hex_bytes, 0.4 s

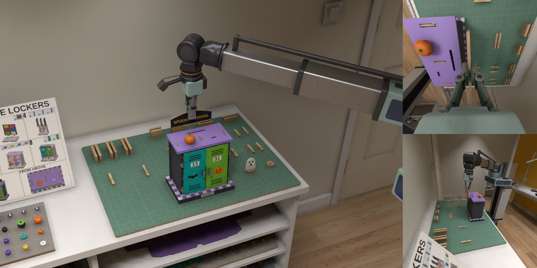R -21 856 1354, 0 100 0, -39 0 92, 4. Base. Camera 1095, 1 57 82, 100 -1 0

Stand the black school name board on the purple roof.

80C6E6797800800800FF6800800800
